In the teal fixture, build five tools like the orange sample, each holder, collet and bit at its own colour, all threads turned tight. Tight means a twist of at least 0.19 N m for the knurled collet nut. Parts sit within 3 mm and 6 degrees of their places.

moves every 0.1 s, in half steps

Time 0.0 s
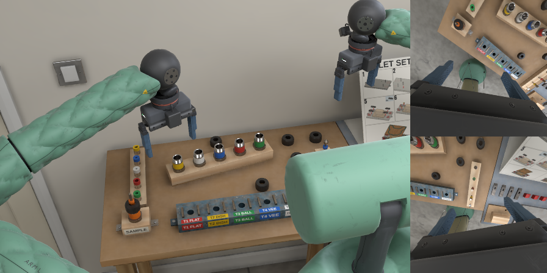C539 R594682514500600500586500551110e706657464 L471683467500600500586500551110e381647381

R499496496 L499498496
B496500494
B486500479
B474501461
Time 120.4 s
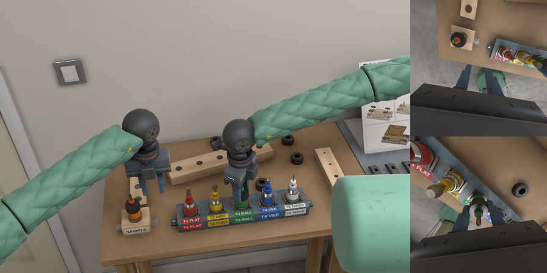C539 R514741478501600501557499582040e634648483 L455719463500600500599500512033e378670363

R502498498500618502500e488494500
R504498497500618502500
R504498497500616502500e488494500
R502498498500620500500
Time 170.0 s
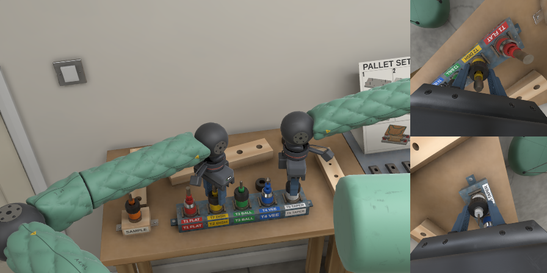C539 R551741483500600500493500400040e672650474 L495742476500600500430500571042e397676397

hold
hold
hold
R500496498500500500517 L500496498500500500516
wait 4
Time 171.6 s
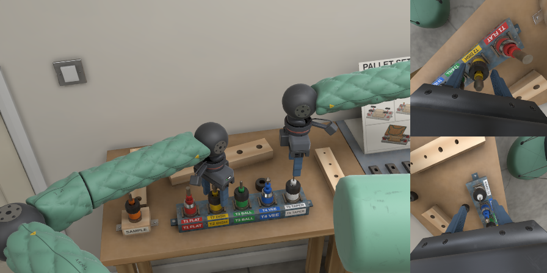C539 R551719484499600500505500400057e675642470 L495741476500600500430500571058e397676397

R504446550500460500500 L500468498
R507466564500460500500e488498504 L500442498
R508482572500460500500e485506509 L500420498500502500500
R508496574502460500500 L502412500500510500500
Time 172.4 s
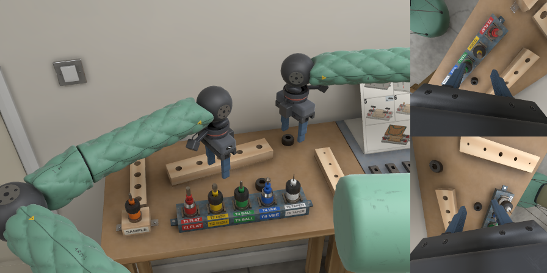C539 R554717514499600499559500419057e673645472 L500715479500600500448500585058e400664399

R508522572502460500500e472522517 L551462538500538500500
R508522570502460500500e468520517 L558474541500538500500
R505524568502460500500e465526520 L558484541500538500500
R505528568502458500500e467532520 L558492543502538500500
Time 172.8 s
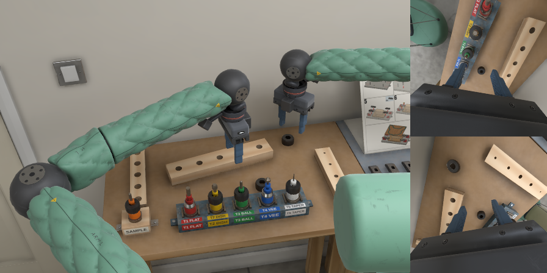C539 R556723529500600499580500439057e670649474 L511710488500600500473500596058e410662410

R505532568502458500500e463532520 L558500543502538500500
R505534566502460500500 L556512541500538500500
R505536564502460500500 L553524538500540500500e557516547
R506538560500460500500 L544540533502538500500
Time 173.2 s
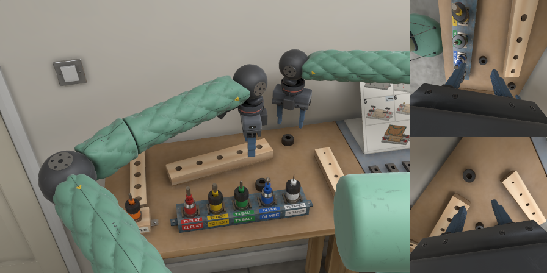C539 R557731543500600500594500465057e665654477 L523714497500600500500500600058e421663420

R506544558500458500500 L537550528502538500500
R503552552502460500500 L530560521500538500500
R501558544502460500500 L523562516500538498500
R504562534502460500500 L518566513502536498500
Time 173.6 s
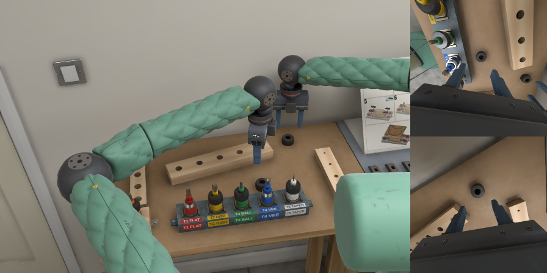C539 R558742554500600499600500494057e660662480 L529727502500600500527500596058e428669425

R502560524502464500500 L513570508502536500500
R500548512502472500500e469534511 L509570505502538500500
R499532504500480500500e473526509 L509570503500538500500
R500512498500490500500e477518508 L504568501500536500500
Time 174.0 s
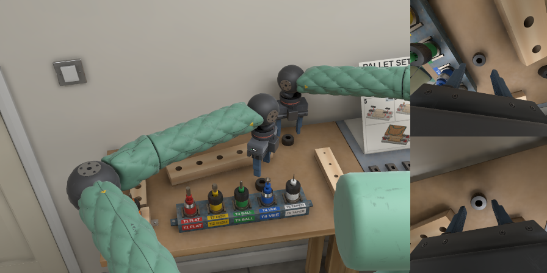C539 R558752557500600499599500512057e657667481 L531742504500600500552500586058e430677427

L504564499500534500500
R500494498 L500548500502526500500
L500530498502518500500
L497514496
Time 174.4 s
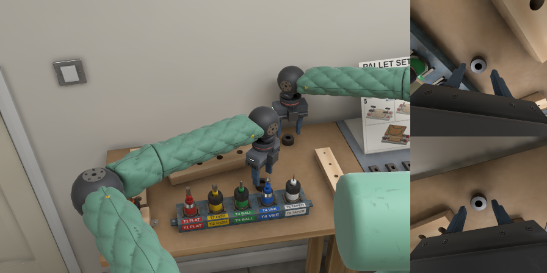C539 R558752557500600500599500512057e657667481 L531752504500600500566500575058e431683427

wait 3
L500496498
hold
L500494498
hold
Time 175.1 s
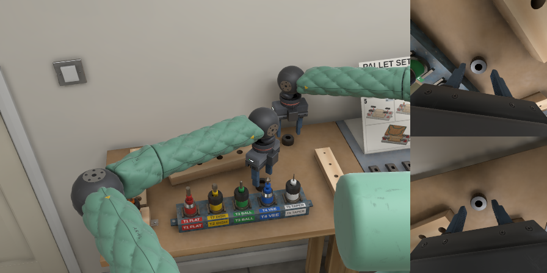C539 R558752557500600500599500512057e657667481 L531752504500600500566500575058e431683427

hold
hold
R500504498 L498504498
R500512498 L498514498
R500524498 L498524498
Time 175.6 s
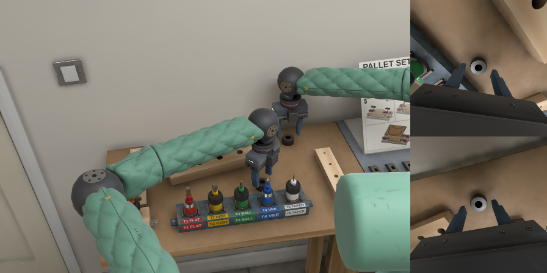C539 R559754557500600500599500512057e657668481 L531754504500600500566500575058e431684427

R500528498 L500530498
R500526498 L500526498
R499518496 L499518496
R499506496502500500500 L499508496500500500500
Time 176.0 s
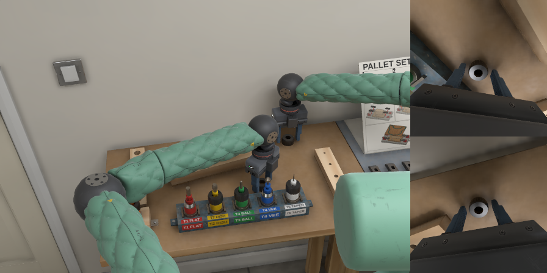C539 R559760557500600500599500512057e656671482 L531759504500600500566500575058e432687427

hold
hold
R500496498500500500460 L498496498500500500460
R500498498500500500460 L498496498500500500460
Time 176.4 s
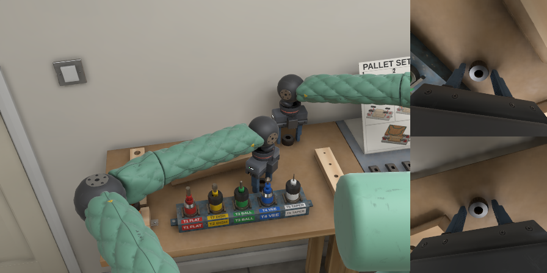C539 R559760557500600500599500512050e656671481 L531760504500600500566500575058e432687427

R498496498500500500460 L500498498500500500460
R497496496500500500490 L500498498
R499496496500500500490 L500498498500500500490
R500496498500500500490 L500498498500500500490
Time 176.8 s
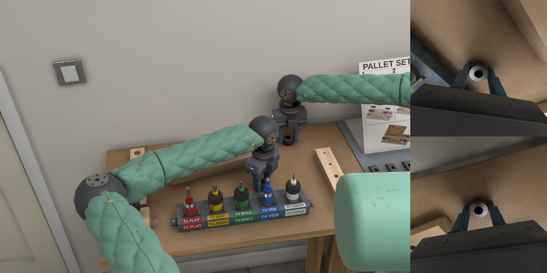C539 R559760557500600500599500512041e656671481 L531760504500600500566500575042e432687427

L500498498500500500490
hold
hold
L498484498500494500500
R499494496 L497466496500488500500
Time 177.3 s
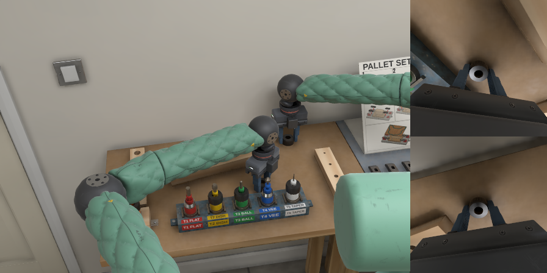C539 R559760557500600500599500512041e656671482 L531759504500600500565500576042e432687427

R499484492500496500500 L493436495500478500500
R495468485500490500500 L488414490500470500500
R487450460502480500500 L477398486500464500500
R477442433502472500500 L468404477500464500500
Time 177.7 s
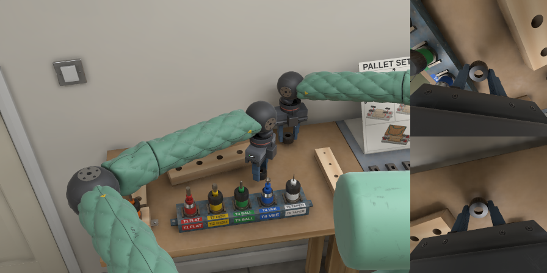C539 R558755554500600500598500520041e658668481 L529744503500600500549500587042e429680425

R469442414500466500500e504476497 L453410471500462500500
R466444404498464500500 L441420463500462500500
R465448400498464498500e498494500 L428432459500460498500e446470456
R465448400500462498500e500482498 L421444454500460498500
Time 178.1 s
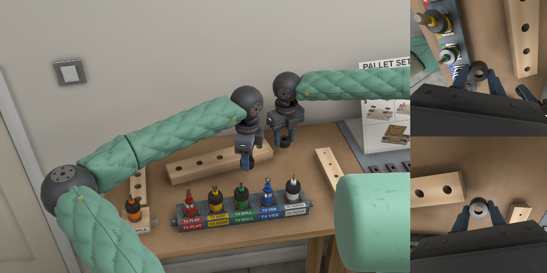C539 R551744535500600501590500543041e663663479 L517728496500600500523500597042e418671417

R465452402500462500500e492480501 L417460453500462500500
R465448400498464500500e490478502 L415468449500462500500
R467452398498464500500e488484502 L412478448498462500500
R467450400500464500500 L410482448498462500500
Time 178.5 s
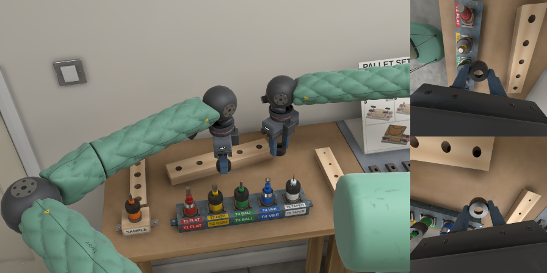C539 R544734515500600501576500565041e664657478 L500722486501600500495500600042e404667404

R465450400500464500500 L410486448500462500500
R465452398498462498500 L410492448500462500500
R464456396498462498500 L419500453500466500500
R465462400500464500500e467482508 L435508462498472500500
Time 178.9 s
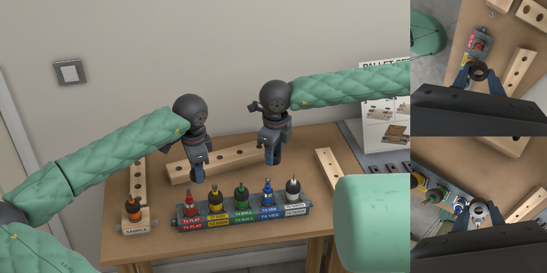C539 R538725495500600500556500583041e662652478 L482720477501600500470500595042e391668388

R470474416500470500500 L459512474500480502500
R479484433500478500500 L480514487500488502500
R489498457498486500500 L495508495500494500500
R496506476498490500500
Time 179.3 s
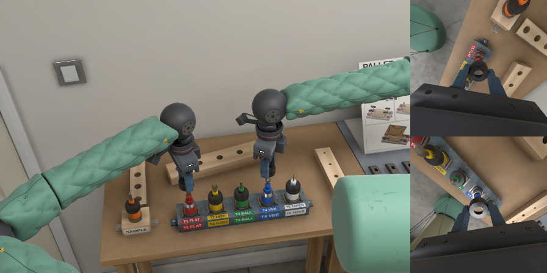C539 R532722481500600501541499591041e658650479 L476723473500600500460500592042e388669383

R499506492
hold
hold
hold
hold
